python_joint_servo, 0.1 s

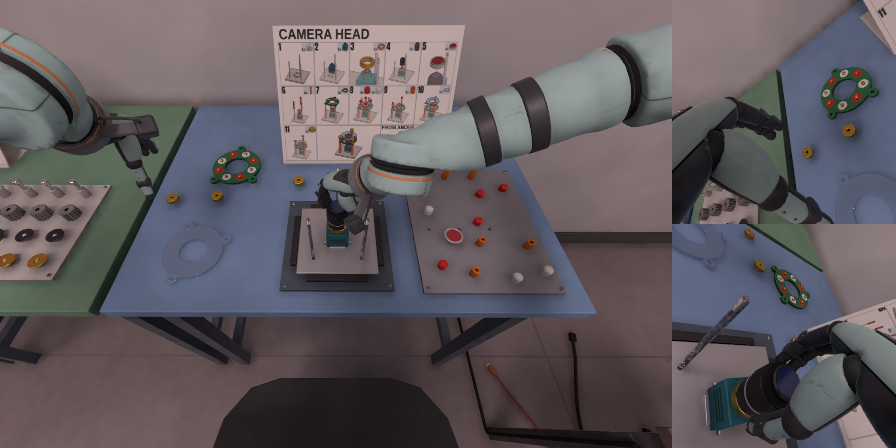R joints 110 47 -105 118 -137 47 -120, 444 -5 104, 1 -1 -100, 73 68 0, 51, tips 13 7 104, 20 71 106, 6 72 105. L joints 92 91 -75 133 97 -95 116, 447 285 206, 0 0 -100, -94 -34 0, 81, tips 13 10 103, 18 -89 104, 3 -90 105. Torso joints 251. Base. Head 0 48. Camera 131 0 509, 58 0 -82, 0 -100 0
right.servo_j([1.921, 0.820, -1.836, 2.068, -2.396, 0.827, -2.090])
right.gripper.move(0.051)
right.move_thumb(0.013, 0.007, 0.104)
right.move_index(0.020, 0.071, 0.106)
right.move_middle(0.006, 0.072, 0.105)
left.servo_j([1.611, 1.593, -1.310, 2.314, 1.686, -1.666, 2.016])
left.gripper.move(0.081)
left.move_thumb(0.013, 0.010, 0.103)
left.move_index(0.018, -0.089, 0.104)
left.move_middle(0.003, -0.090, 0.105)
torso.move(0.251)
base.move(0.000, 0.000, 0.000)
head.move(-0.001, 0.839)

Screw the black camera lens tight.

right.servo_j([1.916, 0.828, -1.839, 2.053, -2.360, 0.781, -2.130])
right.gripper.move(0.052)
right.move_thumb(0.012, 0.007, 0.104)
left.servo_j([1.611, 1.592, -1.310, 2.314, 1.686, -1.667, 2.017])
head.move(-0.002, 0.837)
